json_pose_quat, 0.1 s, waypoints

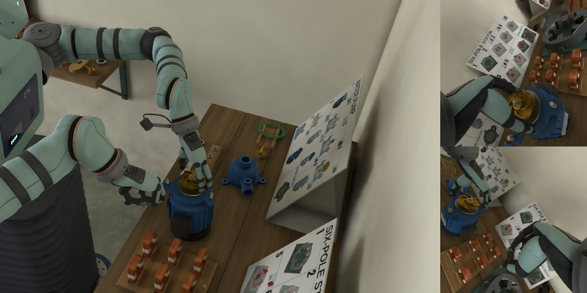R 481 -241 266, 0 -1 -100, 99 13 0, 4, tips 14 26 90, 16 48 91, 5 38 54. L 546 -63 182, 0 2 -100, -73 69 2, 72, tips 13 3 104, 20 -82 105, 5 -82 105. Base. Camera 654 -786 938, -5 74 -67, 99 14 8
{"right": {"position": [0.481, -0.241, 0.266], "rotation": [0.002, 0.658, 0.753, -0.003], "gripper": 0.004, "thumb": [0.014, 0.026, 0.090], "index": [0.016, 0.048, 0.091], "middle": [0.005, 0.038, 0.054]}, "left": {"position": [0.546, -0.063, 0.182], "rotation": [0.002, -0.396, 0.918, 0.009], "gripper": 0.072, "thumb": [0.013, 0.003, 0.104], "index": [0.020, -0.082, 0.105], "middle": [0.005, -0.082, 0.105]}, "base": [0.000, 0.000, 0.000]}

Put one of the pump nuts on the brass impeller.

{"right": {"position": [0.481, -0.240, 0.266], "rotation": [0.000, 0.658, 0.753, -0.001], "gripper": 0.001, "thumb": [0.015, 0.030, 0.089], "index": [0.016, 0.044, 0.089]}, "left": {"position": [0.539, -0.035, 0.255], "gripper": 0.073, "thumb": [0.013, 0.004, 0.104], "middle": [0.006, -0.082, 0.105]}}
